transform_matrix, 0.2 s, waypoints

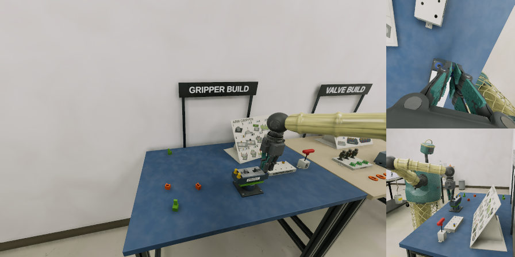R 643 -383 140, -1 0 -100, -98 -18 1, 8. Base. Camera 143 -4 560, 92 -3 -39, -3 -100 0
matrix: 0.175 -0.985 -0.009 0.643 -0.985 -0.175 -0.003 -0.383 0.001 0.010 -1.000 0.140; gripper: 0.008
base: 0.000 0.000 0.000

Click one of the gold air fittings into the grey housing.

matrix: 0.176 -0.984 -0.012 0.643 -0.984 -0.176 -0.001 -0.382 -0.001 0.012 -1.000 0.137; gripper: 0.000
